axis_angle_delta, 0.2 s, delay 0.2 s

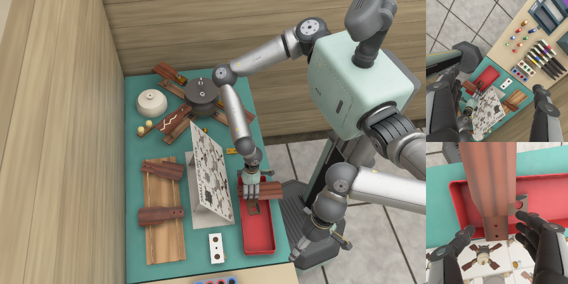R 382 -12 87, 2 8 -100, 32 94 8, 74, tips 0 -50 145, 23 41 146, 0 42 147, -23 41 147. L 407 383 499, 0 0 -100, 94 35 0, 126, tips 0 76 145, 23 -74 147, 0 -74 147, -23 -74 147. Base. Camera 803 628 1565, -21 -52 -83, -93 38 0

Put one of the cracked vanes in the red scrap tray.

right position: 0.0 0.0 -0.2; gripper: 6.2; thumb: 0.0 0.7 0.0; index: 0.0 -0.4 0.0; middle: 0.0 -0.5 0.0; ring: 0.0 -0.4 0.0
left position: 0.0 0.0 0.0; rotation: 0.95 -0.32 -0.02 0.1
base: 0.0 0.0 0.0
